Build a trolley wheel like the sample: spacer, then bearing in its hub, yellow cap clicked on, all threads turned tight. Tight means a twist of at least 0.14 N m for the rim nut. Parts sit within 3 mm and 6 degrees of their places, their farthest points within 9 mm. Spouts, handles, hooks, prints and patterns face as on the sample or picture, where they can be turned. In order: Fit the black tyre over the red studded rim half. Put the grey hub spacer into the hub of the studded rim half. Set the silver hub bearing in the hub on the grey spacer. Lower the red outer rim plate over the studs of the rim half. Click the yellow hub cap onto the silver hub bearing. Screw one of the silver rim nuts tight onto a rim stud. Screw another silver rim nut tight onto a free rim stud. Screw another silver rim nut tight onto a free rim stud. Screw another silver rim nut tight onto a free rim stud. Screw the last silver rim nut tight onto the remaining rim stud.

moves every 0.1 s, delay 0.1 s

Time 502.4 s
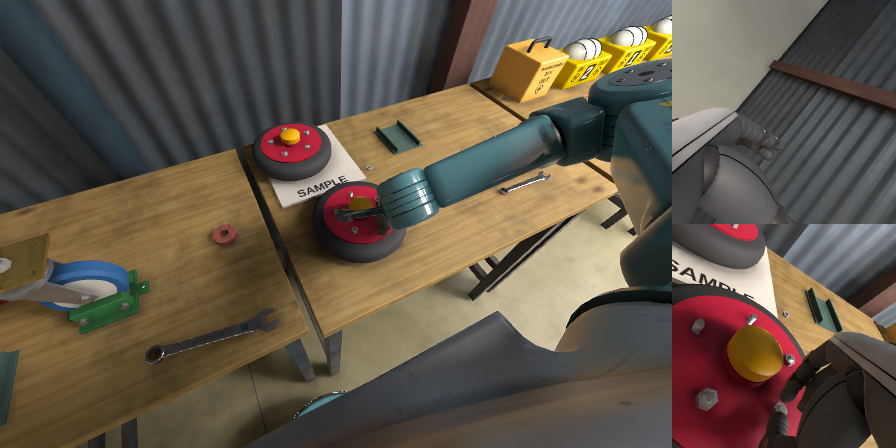C554 R525623342501600500506500600006t518532607i518562608m507543573e588550327 L362480272466497594591526533096t515512623i521394624m504394625e378525178 E475554

R500500500500486501500
hold
hold
hold
hold
Rt500503500i501497500
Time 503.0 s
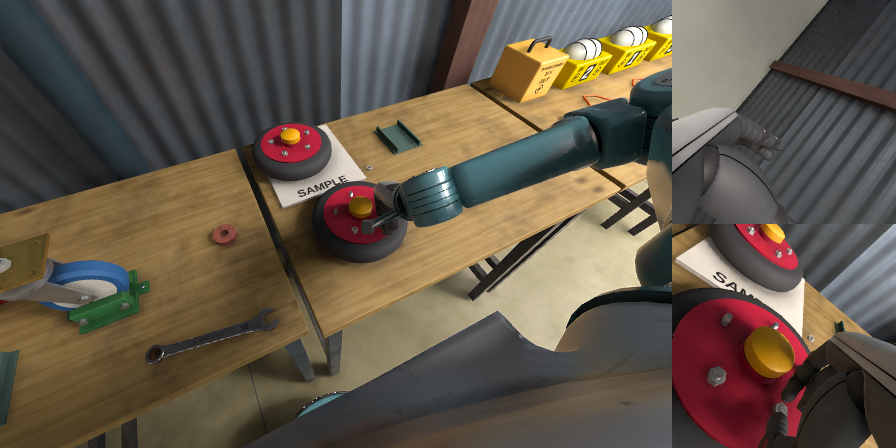C554 R525623342500600500485500599006t518532607i518562608m507543574e597548322 L362479272466497594591526533096t515512623i521394624m504394625e378525178 E475554

R501500500500503500500t500502499i500498499
R501500500499521500500t501509496i502491496m500500498e482502511
R500500499499542500500t500503500i500497500m500500501
R499500499500554499500t500506497i501493497m500500499
R499500498500557499500t501507496i501493496m500500498e452518517
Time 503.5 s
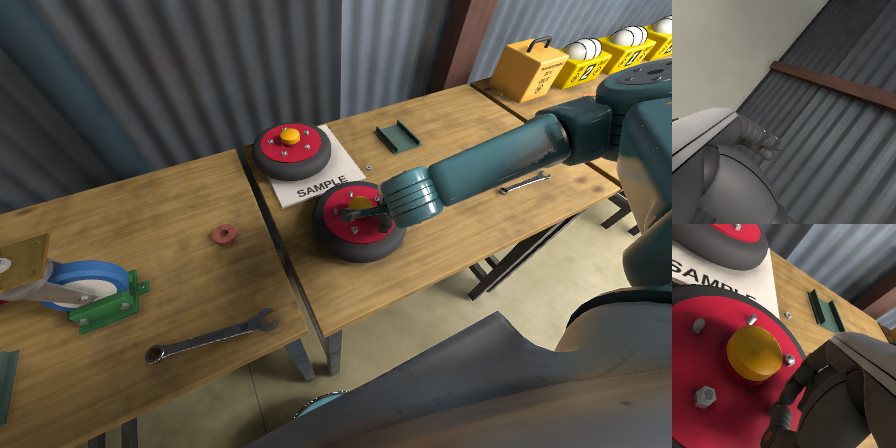C554 R525623342499600499524501597000t518538605i519557606m507543573e590549326 L362479272466497594591526533096t515512623i521394624m504394625e378525178 E475554

R500500498500558499500t501508496i502492496m500500497
R500500498500554499500t501506497i501494497e466515507
R499500498500536499500t500502499i500498499m500500501
R499500499500512499500t500499500i499501500m500500502
R500500500500481500500t501498500i500502500
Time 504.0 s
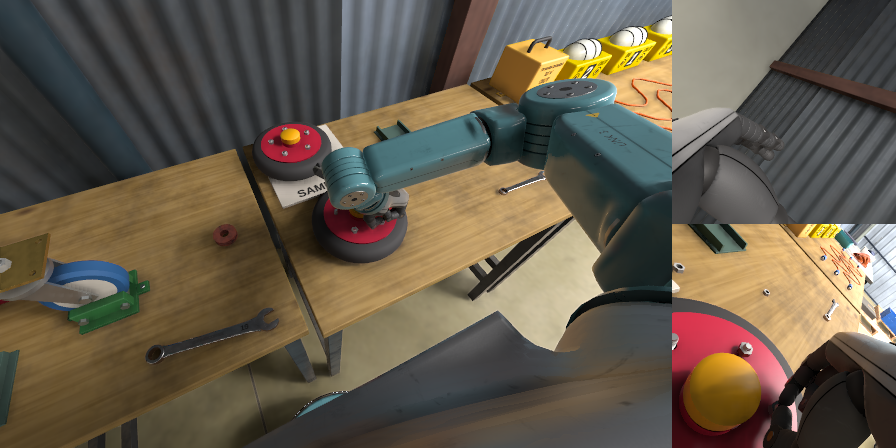C554 R525623341500600500587500549000t517538605i519556607m507543571e572557332 L362480272466497594591526533096t515512623i521394624m504394625e378525178 E475554

R500500501500457500500t501497501i500503500e523486497
R501500501500446500500t500498500
R500500501500443501500t500498500i499503500m500500501
R500500501500443501500t499497501i499503501e547483482
R500500501500447500500t500501501i500499501m499500502
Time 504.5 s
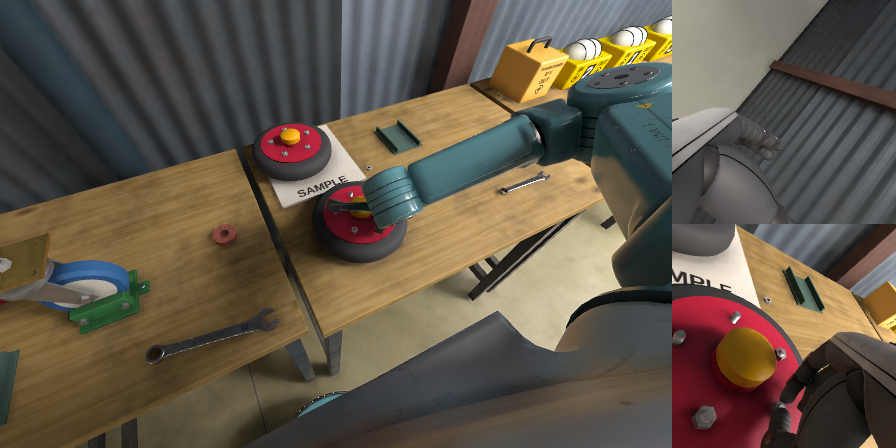C554 R525624342500600500526500597001t518535605i518560607m507543573e584552329 L362480272466497594591526533096t515512623i521394624m504394625e378525178 E475554

R500500500500465500500t500503500i500498500m499500501
R500499500500488501500t501510495i501492496m500500498
R500500500500519501500t500501499i500498499m500501500
R500500500500543500500t501509495i502490495m500500498e462510520
R500500499500555500500t502516490i503485491m500500497
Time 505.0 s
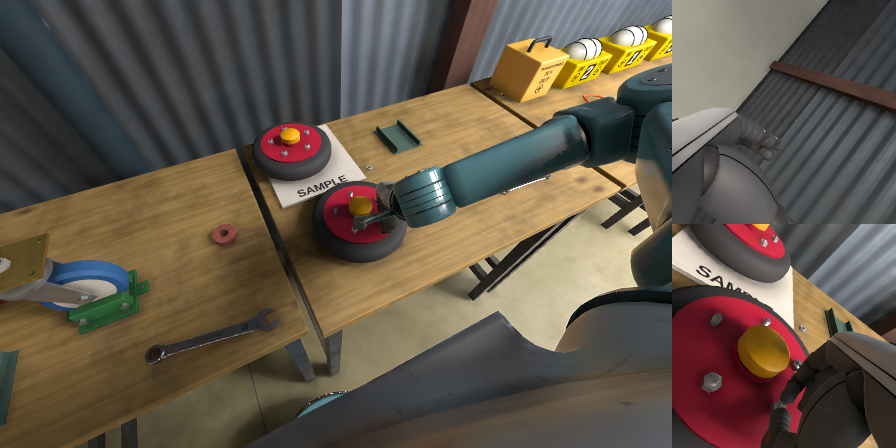C554 R525623342500600500505500600000t518537605i519558606m506544573e594548324 L362479272466497594591526533096t515512623i521394624m504394625e378525178 E475554

R500500499500557500500t503518489i504484490e453515517
R500500499500558499500t502514492i502487493m500500497
R500500499500554499500t501510495i501492496m500500498
R499500498500536499500t501505497i501496498m500500499
R500500499500512499500t500496501i499503501m500500503
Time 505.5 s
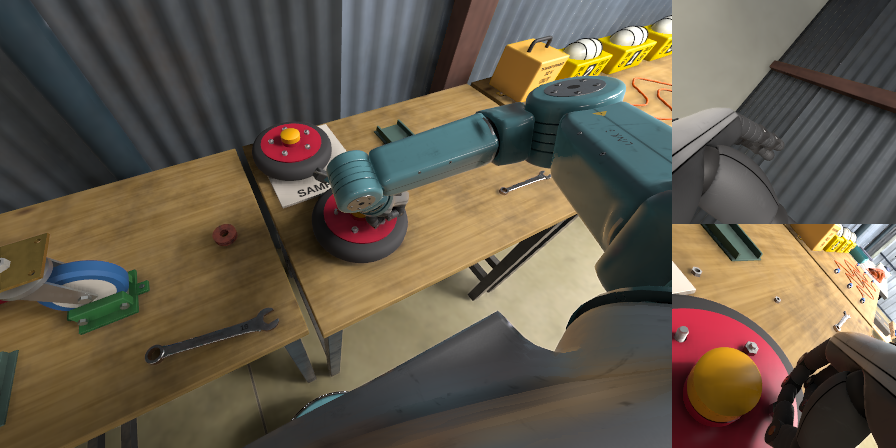C554 R525623341500600500585500553000t518542604i521553605m506543569e574556331 L362479272466497594591526533096t515512623i521394624m504394625e378525178 E475554

R500500501500481500500t500490504i497509503m500500505e507493499
R501500502500457500500t500490504i498509503m500500505
R500501501500445500500t500491504i499508503e533480494
R500501500500443500500t500495501i499503501
R500500501500443501500
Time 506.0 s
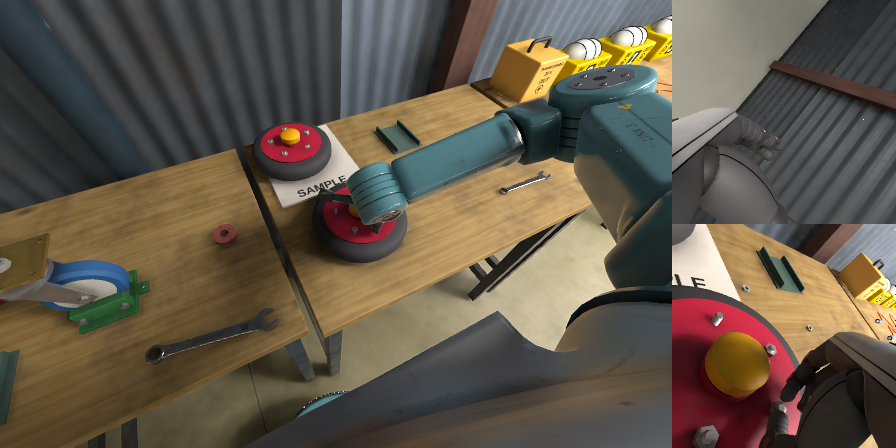C554 R525623342500600500545500589005t518532607i519562608m506543574e579553330 L362479272466497594591526533096t515512623i521394624m504394625e378525178 E475554

R500499501500447501500t500504499i500497500
R500499500500465500500t500503498i500498499
R500500500500488500500t500510495i501492496m500500498e510496494
R500500501500519501500t500503500i499500500m500501500
R500500500500543501500t500504498i501493497m500500499e463508520
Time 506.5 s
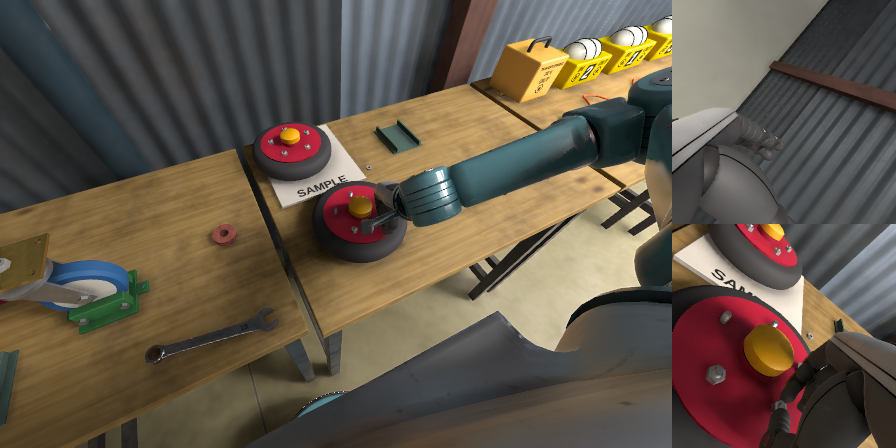C554 R525623342500600500489500599000t518537604i518559607m506543573e596548323 L362479272466497594591526533096t515512623i521394624m504394625e378525178 E475554

R500500499500555500500t501504498i501493497m500500498
R500500499500558499500m500500497
R500500498500559499500t501506497i501493497m500500497e458517512
R499500498500555499500t501505498i501495498
R499500498501536499500t500502499i500498499m500500501
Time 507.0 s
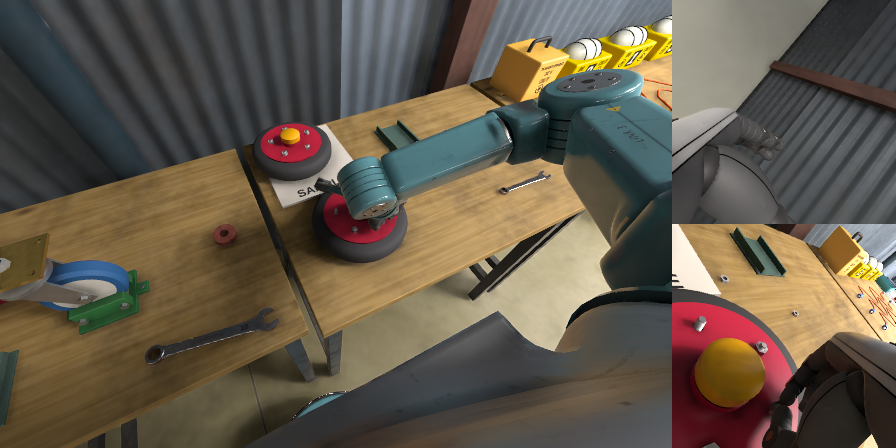C554 R525623342500600500575501566000t518538605i519556606m506544570e576554331 L362479272466497594591526533096t515512623i521394624m504394625e378525178 E475554

R499500499500513500500t500499500i500501500m500500502
R500500500500482500500t500498500i500502500
R500500501500458500500t500497501i499503500
R500500501500446500500t500497500e533483493
R501500501500444500500t500497501i499503501m500500501
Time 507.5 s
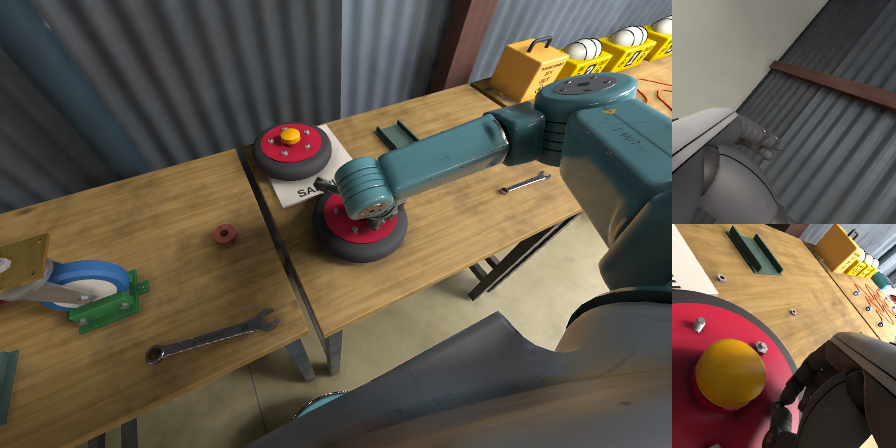C554 R525623342500600500562500578000t517536605i519558606m506544572e576555331 L362479272466497594591526533096t515512623i521394624m504394625e378525178 E475554

R501500501500443500500e546482482
R500500501500447500500t500502502i500499502m500500502
R500500500500465500500t501502500i500499500
R500500500500488501500t501506498i501495498m500500499
R500500500500519501500t501505497i501494497m500500497
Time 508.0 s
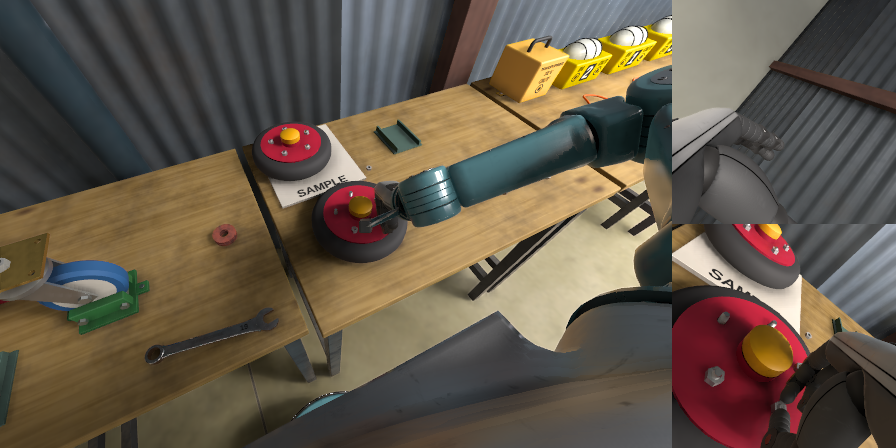C554 R525623342500600500486500599001t518536606i518560608m506543574e596548323 L362479272466497594591526533096t515512623i521394624m504394625e378525178 E475554

R500500499500543500500t500506497i501493497e462510520
R500500499500555500500t501507497m500500497
R500500499500558500500t501507496i502492496e453516517
R500501498500558500500t501508496m500500498
R500501498500554499500t501507497i501493497
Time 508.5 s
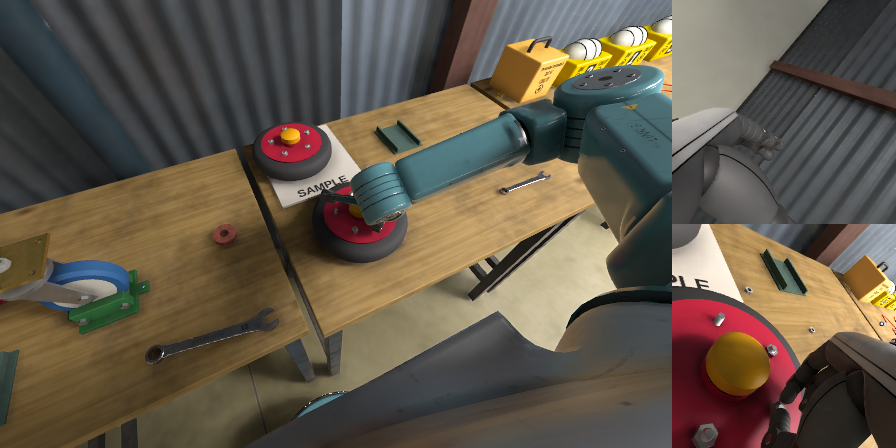C554 R525623342499600500561501580001t518536606i519559608m507544570e580553330 L362479272466497594591526533096t515512623i521394624m504394625e378525178 E475554

R500500498500536499500t500502499i500498499m500500501e479510503
R500500499500512499500t500499500i499501500m500500501
R500501500500482500500t500498500i500502500
R501501501500458500500t500497500i500503500
R501500501500446500500i500502500m500500501e534483493
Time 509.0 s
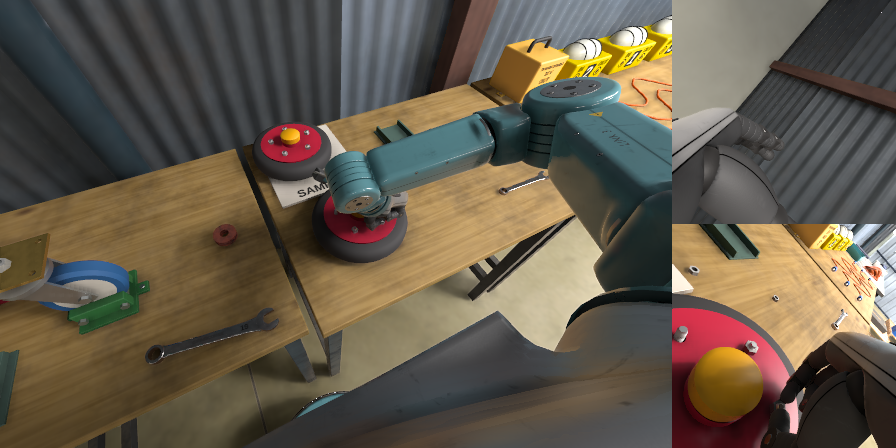C554 R525624342500600500577500564002t518535606i518560608m507544570e573557332 L362480272466497594591526533096t515512623i521394624m504394625e378525178 E475554

R500499501500443500500t500498500m500500503
R500500501500443500500m500500503
R500500501500446500500t500503500i500497500m500500504e547484478
R500500500500465501500t500502499i500498499m500500502
R500499500500489501500t501509496i501492496m500500499
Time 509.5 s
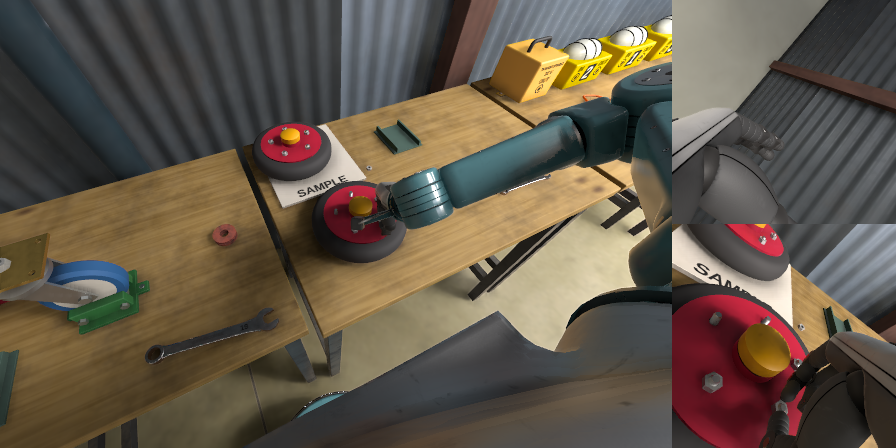C554 R525623342501600500491500600003t518534606i518561608m507543574e593549325 L362479272466497594591526533096t515512623i521394624m504394625e378525178 E475554

R500500500499519500500t500501500i500499500m499500500
R500501500499543500500t501506497i502492496m500500499
R500500499500555500500t500505498i501493497m500500497e453515521
R500500499501558500500t501507496i502492496
R500500499501558499500t501508496i501491496m500500497e458516512
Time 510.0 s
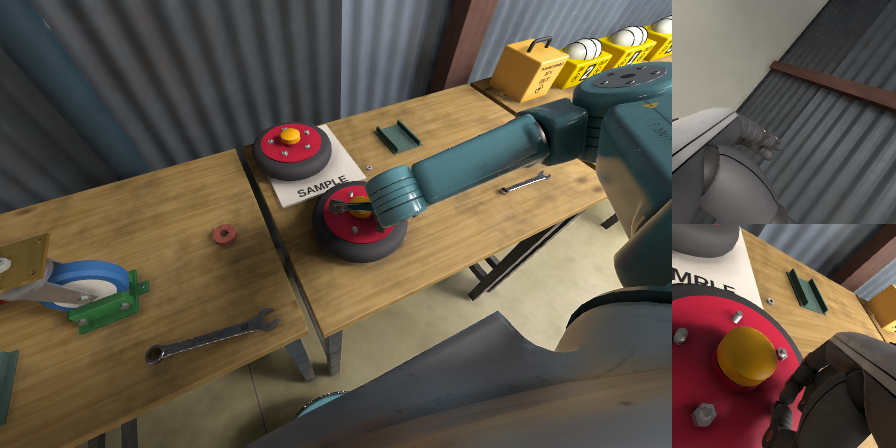C554 R525623342499600499543501590000t518538605i519557606m506543572e585551328 L362479272466497594591526533096t515512623i521394624m504394625e378525178 E475554

R500500498500554499500t501506497i501493497
R499500498500536499500t501502499i500498499m500500501
R499501499500513499500t501500500i500501500
R500501500500482500500t501498500i500502500
R500500501500457500500t500497501i499503500e523486497
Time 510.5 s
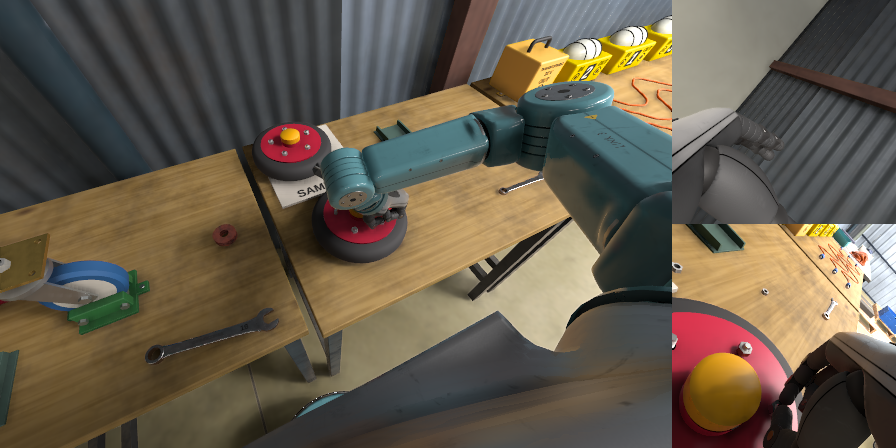C554 R525624341500600500586500551000t518538605i519557606m506543571e571558332 L362480272466497594591526533096t515512623i521394624m504394625e378525178 E475554

R500500502500445500500t500497500
R500500501500443500500i500503500e541482488
R501500501500444500500t500498500i500502500m500500501
R500500501500447500500t500499500
R500500500500465500500t500499501m500500501
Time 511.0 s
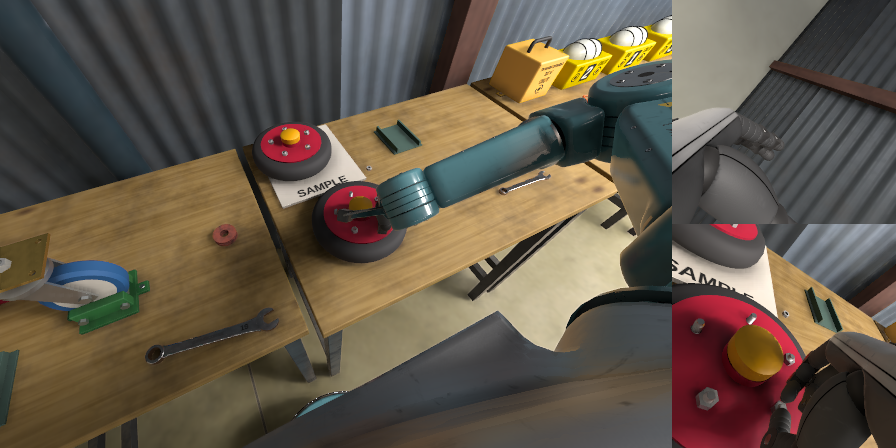C554 R525624342501600500507500600002t518535605i519560606m506543571e588550327 L362479272466497594591526533096t515512623i521394624m504394625e378525178 E475554

R500499500500486501500t500498501i500501501m500500502e512493493
Ri499501501
Rt500498501
hold
R500500501500500500500t500503501i500496501m500500501
R500500501500499500500t501505498i501496498m499500500
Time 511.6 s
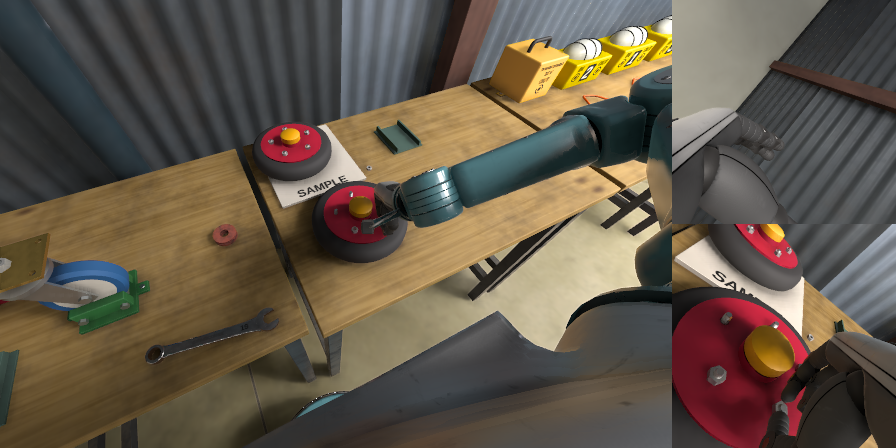C554 R525623342500600500486500599005t518533606i518562607m506543573e596547323 L362479272466497594591526533096t515512623i521394624m504394625e378525178 E475554

R500500500500510500500t500502500i500499500m500500501
R500500499500533500500t500502498i501496498m500501500
R500500499500550500500t501510494i502489494m500500498e456515521
R500500498500556500500t501509495i502490495m500500497
R500500498500557500500t501508496i502491496m500500497e456516514
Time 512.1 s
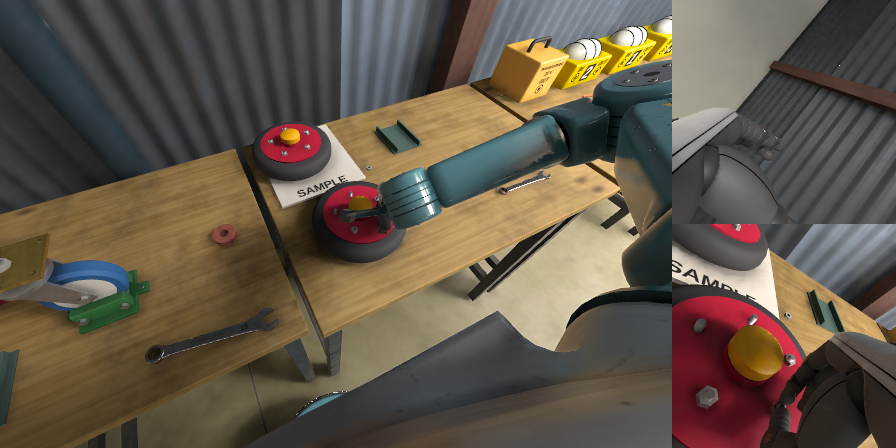C554 R525623342500600500524500597000t518538604i519557606m506544573e587551328 L362479272466497594591526533096t515512623i521394624m504394625e378525178 E475554

R499500498500557499500m500500497
R499500498500546499500t501504498i501495498m500500499
R499500498500525499500t500500499i499500499m500500502e485504503
R500500500500497500500t501499500i499501500m500500502e497489503
R500500501500468500500t500497501i499502500e513480501
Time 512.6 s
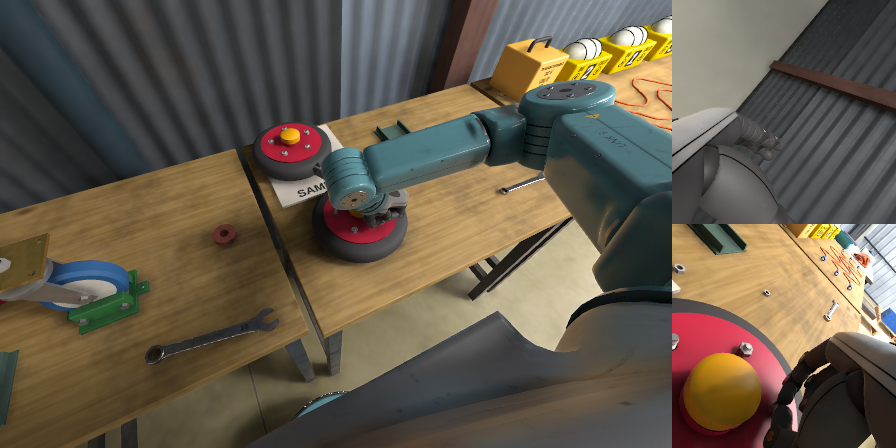C554 R525623341500600500587500549000t517538605i520556607m506543570e571557332 L362479272466498594591526533096t515512623i521394624m504394625e378525178 E475554

R501500501500450500500t500497501i499503500
R500500501499444500500t500497500i499504500m500500501
R500500501499443500500t500497500m500500502
R500500501500443500500t500497501i499503501
R500500500500455501500t500499501i499501501
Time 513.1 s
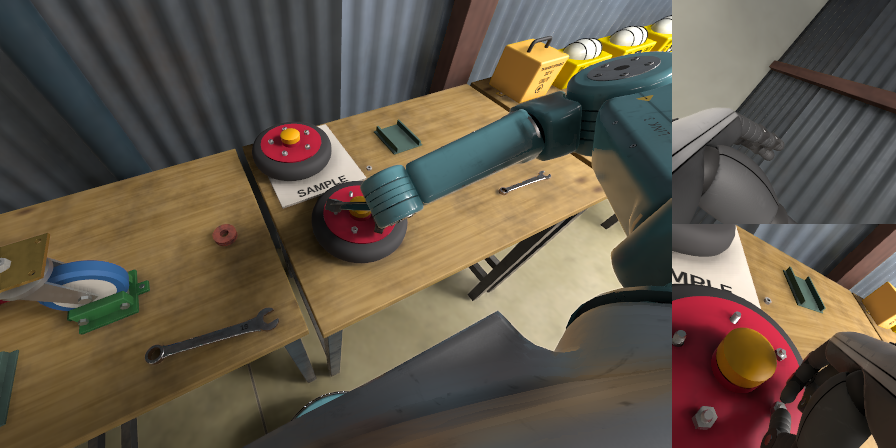C554 R525623342500600499526500597002t518535605i519560607m506543573e585549329 L362479272466497594591526533096t515512623i521394624m504394625e378525178 E475554

R500500500500476501500t501506499i501495499m500500499
R500500501500504501500t500501501i500498501m500500501
R500500500500532500500t500502499i500498499e472506516
R500500499500550500500t501507496i501492495m500500499
R500500498500557500500t500506497i501493496m500500497e452516519
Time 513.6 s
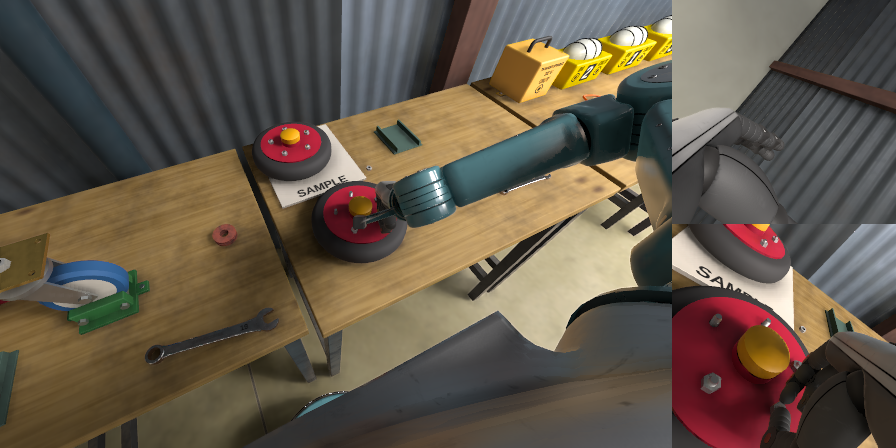C554 R525623342500600500504500600000t518536606i518560608m506543574e591548326 L362479272466497594591526533096t515512623i521394624m504394625e378525178 E475554

R500500498500558499500t501507497i501494497
R500500499500558499500t500503499i500498500m500500497e461516509
R500500499500546499500t500501500
R500500499500525499500t500497502i500503502m500500501
R500500499500496500500t500492503i499507503m500500502
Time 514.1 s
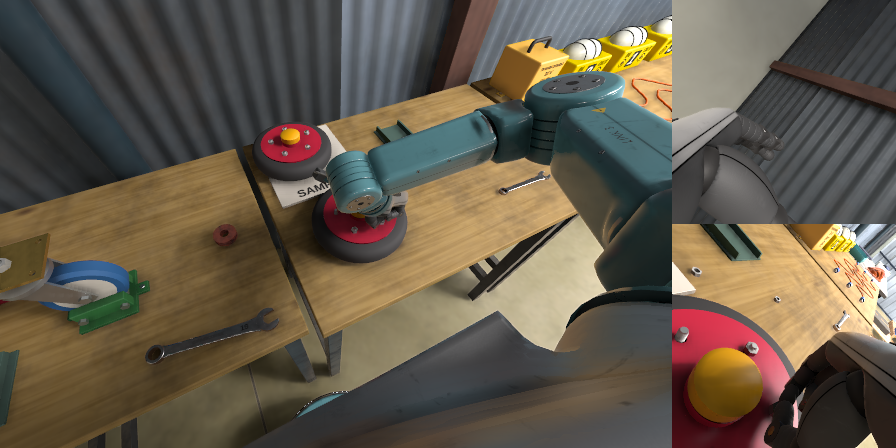C554 R525623342500600500585500553000t518542603i519554604m506543570e572556332 L362480272466497594591526533096t515512623i521394624m504394625e378525178 E475554

R500500501500467500500t499491503i498508503m500499503
R501501501500449500500t499491503i498508503m500500502e528484495
R501500501500444500500t500495501i499504501m500500502
R500500501500443500500t500498500
R499500501500443500500e548483480
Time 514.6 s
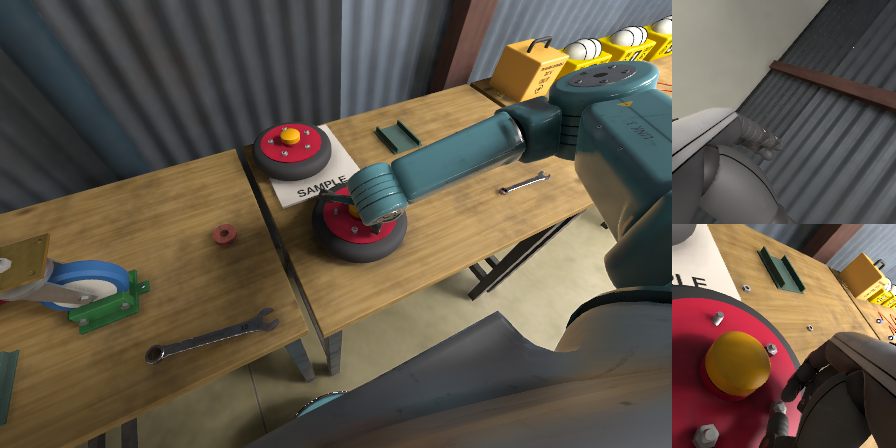C554 R525624342500600500545500589006t517532607i518563608m507543573e581551330 L362480272466497594591526533096t515512623i521394624m504394625e378525178 E475554

R500500501500455501500t500505500i501495500
R500499500500476501500
R500500500500504500500
R500500500500532500500i500499500
R500501499500550500500t501501498i501495497m500500499e457511522
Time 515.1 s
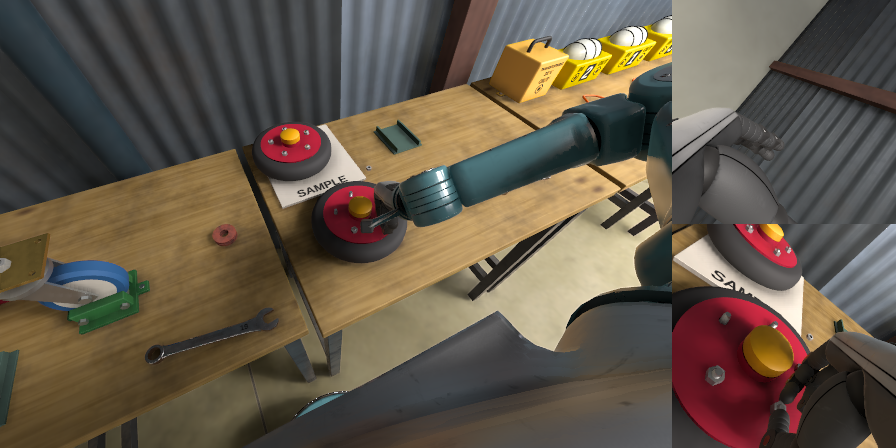C554 R525623342500600500490500599001t518536607i518560608m507543574e595547324 L362479272466497594591526533096t515512623i521394624m504394625e378525178 E475554

R500500499500557500500t501510493i502487492m500500497
R500500498500558500500t502518488i504481487
R499499498500558499500t502519488i504481487m500500497e462518509
R499499498500546499500t501510494i502490494m500500499
R499499499501525499500t500499500i500501500m500500502
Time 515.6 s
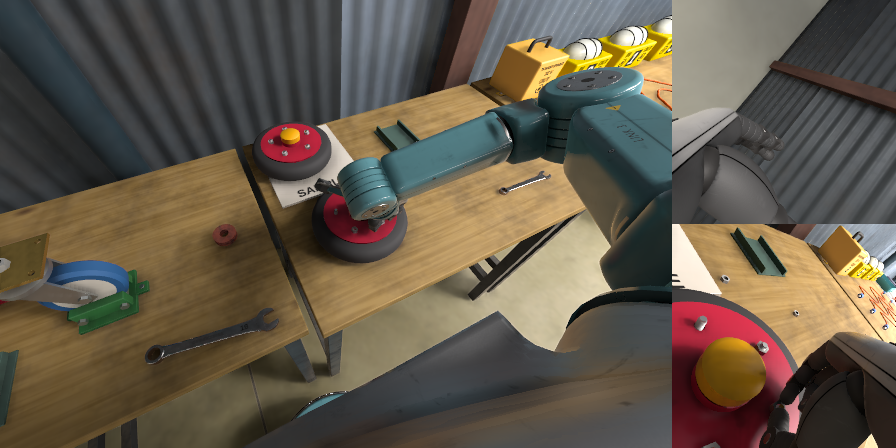C554 R525623342499600499575501566000t519535606i518559608m507543571e574555332 L362479272466497594591526533096t515512623i521394624m504394625e378525178 E475554

R500499500501497500500m500500502
R500499500500468500500t500497500i500502500m500500502
R501500501500450500500i500503500e528483495
R501500501500444500500t499498501m500500501
R500500501500444500500t499499500m500500501
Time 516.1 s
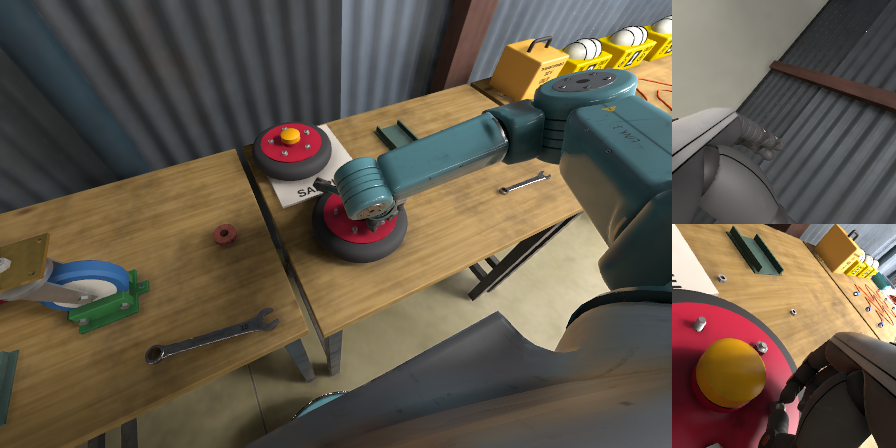C554 R525623342500600500562500578004t519533606i518561608m507543573e577553331 L362479272466497594591526533096t515512623i521394624m504394625e378525178 E475554

R500500501500443500500t499499500m500500501e548484479
R500500501500455501500t500501500i500499500
R500500500500475501500t501506498i501494497
R500500500500504500500t500502500i500497499
R500500500500533500500t500503498i500496498
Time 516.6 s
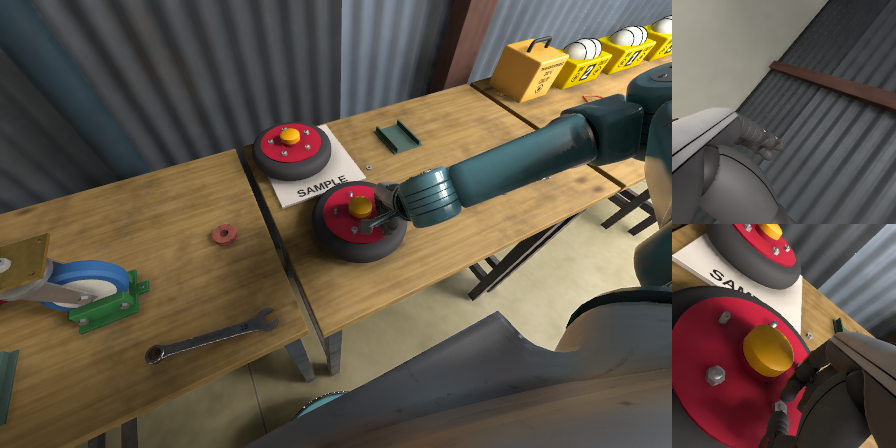C554 R525623342500600500485500599003t518534606i518561608m507543574e596547323 L362479272466497594591526533096t515512623i521394624m504394625e378525178 E475554

R500500499500551500500t501509495i502490494m500501498e456512522
R500500499500557500500t501507496i502492496m500500497
R500500499500558500500t500507497i501493497m500500497e456516514
R500500498500558500500t501508497i501492497m500500497
R499500498500546499500t501504498i501496498m500500499
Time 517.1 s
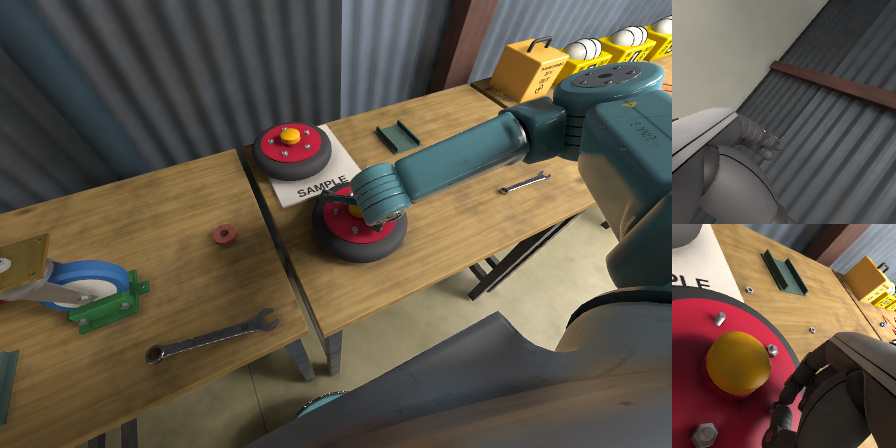C554 R525623342499600500560501580000t518538604i519556606m507543571e578553331 L362479272466497594591526533096t515512623i521394624m504394625e378525178 E475554

R499501499500525499500t501500500i501500500m500500502
R500501500500497499500t501499499i500501499m500500502
R500501501500469500500t500497500i499502500e514488499
R500500501500450500500t500497500i499503500
R501499501500444500500t500497501i500503501m500500501
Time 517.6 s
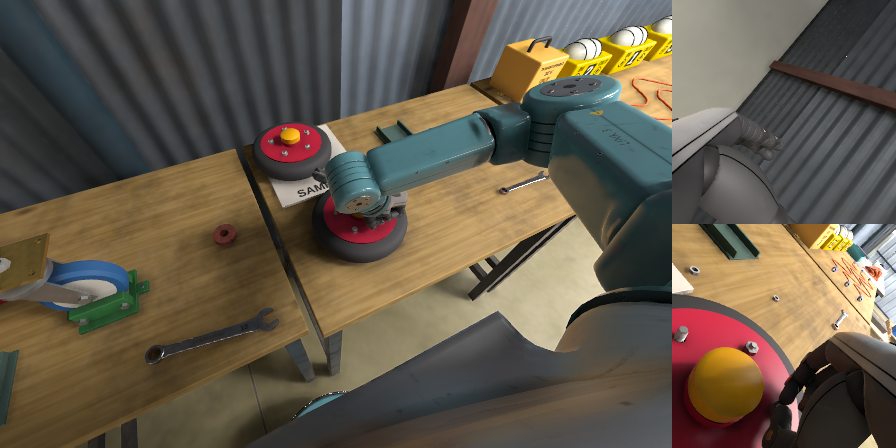C554 R525624342500600500577500564000t518537604i519557606m507543572e574555332 L362479272466497594591526533096t515512623i521394624m504394625e378525178 E475554

R501500501500443500500t500498501i500503501e545483485
R500500501500443500500t500497501i499502501m500500502
R499499500500455500500t500499501i499501501
R500499500500475501500t501508497i501493497m499500500
R500500500500504501500t502516492i503486492m500500497e498500501
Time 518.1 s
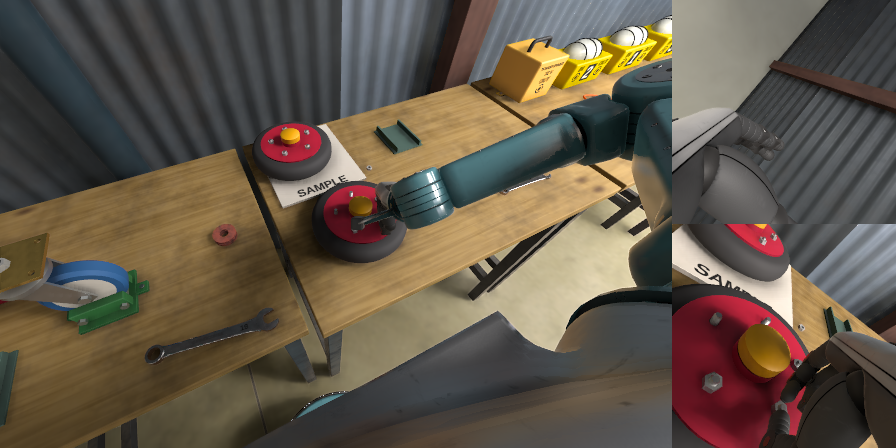C554 R525623342501600500491500600004t518534605i518561607m507543573e594547324 L362479272466497594591526533096t515512623i521394624m504394625e378525178 E475554

R500501500500533500500t500501501i500500501m500500501e472507516
R500501499499550500500t500501500i499497499m500501500
R500500499500557500500t500501500i498498500m500500499e453515519
R501501498500558499500t500504499i500495499m500500497
R500501498500558499500t500505499i500495499m500500497e461517510
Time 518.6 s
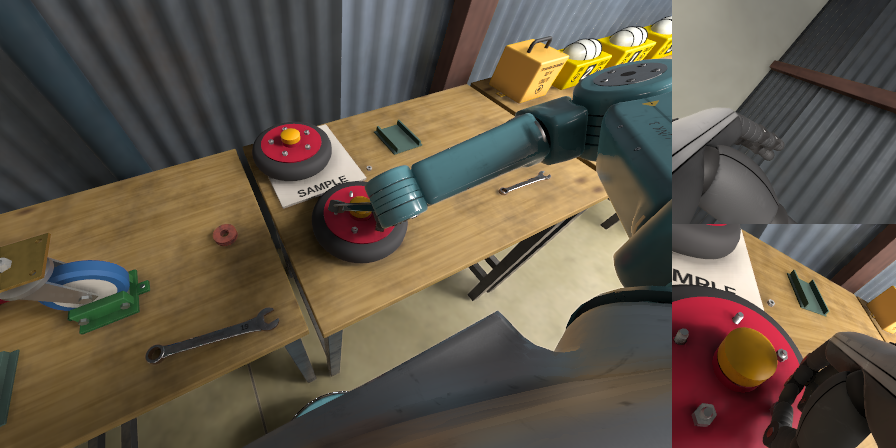C554 R525623342499600500543501590000t519541603i519554605m506544572e582551330 L362480272466497594591526533096t515512623i521394624m504394625e378525178 E475554

R499501498500546499500t500503499i500497499
R499501499500525499500t500498501i500502501m500500501
R500501500500497500500t500492503i499507502m500500502
R501501500500468500500t499490504i498509503
R501501501500450500500t499490504i498508503m500500502e528483495
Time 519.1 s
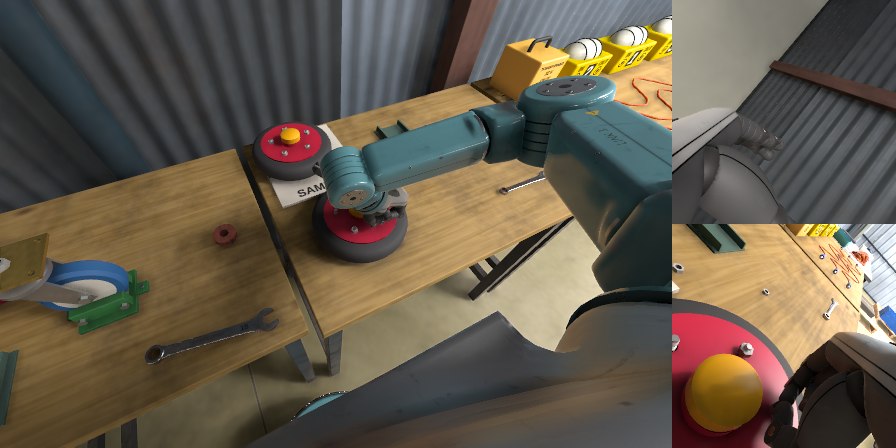C554 R525623342500600500585500552000t518540604i519555605m506544571e572556332 L362479272466497594591526533096t515512623i521394624m504394625e378525178 E475554

R501502501500443500500t499491502m500500502
R500501501500443500500t500495501i500501500m500500502
R500500500500443500500t500499500m500500502e548484479
R500499500500455500500t500501500
R500499500500476500500
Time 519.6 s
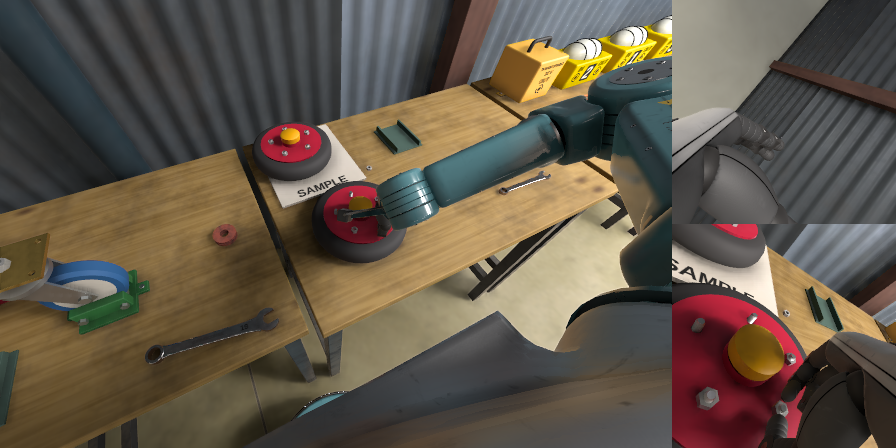C554 R525624342500600500507500600008t517530607i518562608m507544574e590549326 L362479272466497594591526533096t515512623i521394624m504394625e378525178 E475554

hold
hold
hold
R500499500500500501500t500503500i500497500
R500499500500503501500t500505500i500495500
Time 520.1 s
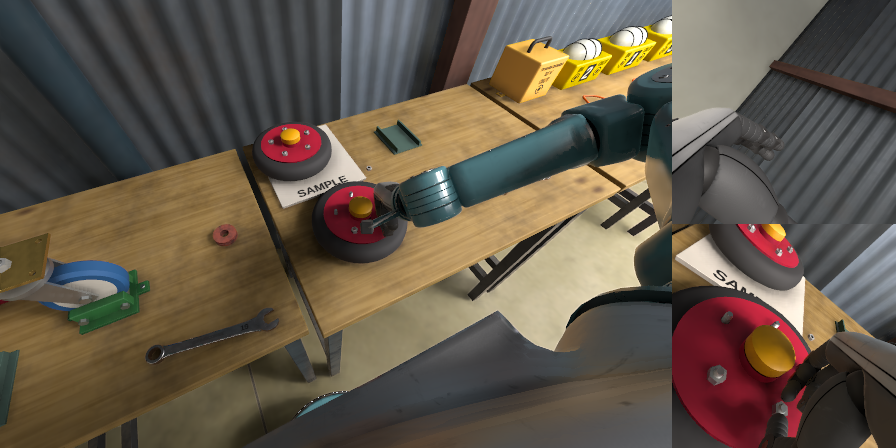C554 R525624342500600500485500599007t517531607i518562608m507544574e596547323 L362480272466497594591526533096t515512623i521394624m504394625e378525178 E475554

R500500500500522500500
R500500500500543500500e461510520
R500501499500554499500t501502497i501496497m500500499
R500500498500557499500t502510493i503488493m500500497
R499500498500557499500t503518487i504482487e459517512
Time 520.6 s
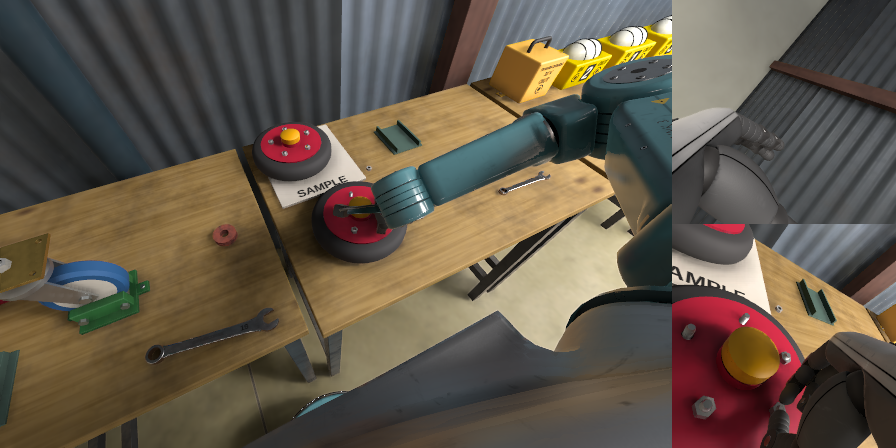C554 R525624342499600500534500594002t517535607i518559608m507544574e584551329 L362480272466497594591526533096t515512623i521394624m504394625e378525178 E475554

R499500498500554500500t502515491i503485491
R498500499501536499500t500505498i500494497m500500501
R499499499500512499500t499499500i500501500m500500502
R500500500500482500500t499498500i500502500
R500500501500458501500t499497501i499503500e522486497
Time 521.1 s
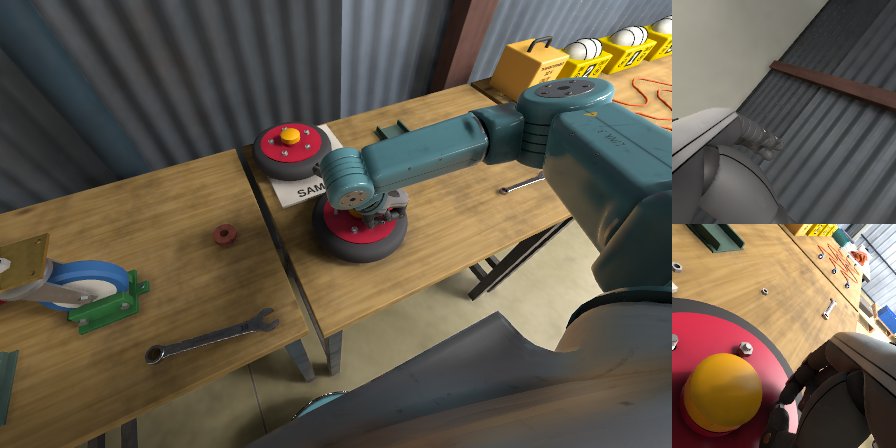C554 R525623341500600500587500549001t519535606i519559608m507544572e571557332 L362479272466497594591526533096t515512623i521394624m504394625e378525178 E475554

R500500501500446500500t499498501i499503500
R500500501500443500500m500500501
R500500501500443500500t500499500e548483482
R500500501500446500500t500503500i500497500
R500499500500465500500t500503499i500497499
